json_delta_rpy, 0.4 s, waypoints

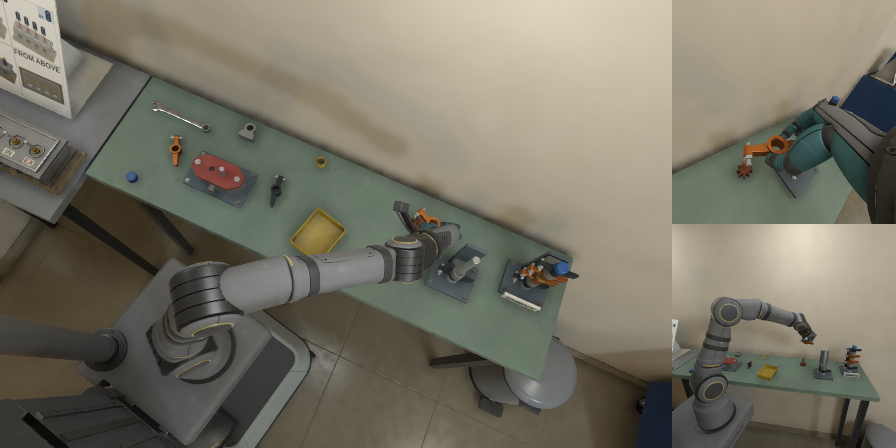R 525 -255 211, 39 32 -86, 63 -78 0, 12, tips 14 21 104, 14 54 105, 6 37 53. Base. Camera 138 -218 1084, 29 13 -95, 58 -81 6

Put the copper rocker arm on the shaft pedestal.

{"arm": {"position": {"x": 0.5, "y": -93.7, "z": 14.8}, "rotation": {"roll": -0.1, "pitch": -0.1, "yaw": 18.7}, "grip": 0.00, "thumb": {"thumb_x": 1.4, "thumb_y": 15.5, "thumb_z": -4.6}, "index": {"index_x": 2.0, "index_y": -15.5, "index_z": -5.1}, "middle": {"middle_x": 0.0, "middle_y": 0.0, "middle_z": -0.1}}, "base": {"forward": 0.1, "left": 0.0, "turn_left": 0.0}}
